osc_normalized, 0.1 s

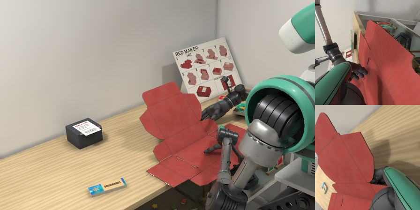R 573 -115 890, -33 92 -19, 84 20 -50, 69, tips 15 4 124, 22 88 125, 4 89 125, -12 90 122, -27 90 109. L 457 -45 835, 72 4 -70, -11 99 -5, 89, tips 12 6 124, 20 -99 125, 4 -98 125, -12 -99 122, -27 -98 105. Base. Camera -409 977 1644, 70 -58 -42, -65 -76 -3

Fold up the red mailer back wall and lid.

[-0.011, 0.002, -0.001, -0.003, -0.024, 0.027, -0.39, 0.000, 0.000, 0.000, 0.000, 0.000, 0.000, 0.000, 0.000, 0.000, 0.000, 0.000, 0.000, 0.000, 0.000, 0.000, 0.000, 0.000, 0.000, 0.000, 0.000, 0.000, -0.54, 0.000, 0.000, 0.000, 0.000, 0.000, 0.000, 0.000, 0.000, 0.000, 0.000, 0.000, 0.000, 0.000, 0.000, 0.000, 0.000, 0.000, 0.000]
